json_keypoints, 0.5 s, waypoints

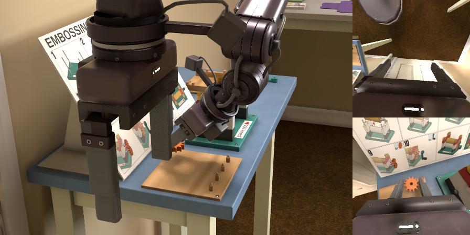R 576 -36 50, 69 -14 -71, -20 -98 0, 40. L 433 421 242, 0 0 -100, 0 100 0, 110. Base. Camera 239 812 484, 34 -86 -39, -93 -35 -2
{"right": {"points": [492.5, -19.6, 134.3, 581.8, -6.7, 49.7, 569.7, -65.8, 49.5]}, "left": {"points": [433.4, 421.1, 362.1, 433.2, 485.8, 242.0, 433.1, 355.8, 242.3]}, "base": [0.0, 0.0, 0.000]}

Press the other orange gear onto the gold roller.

{"right": {"points": [499.3, -83.6, 234.5, 576.0, -66.2, 140.4, 558.2, -112.2, 130.8]}, "left": {"points": [433.1, 420.7, 362.2, 433.0, 485.6, 242.1, 433.0, 355.6, 242.3]}}
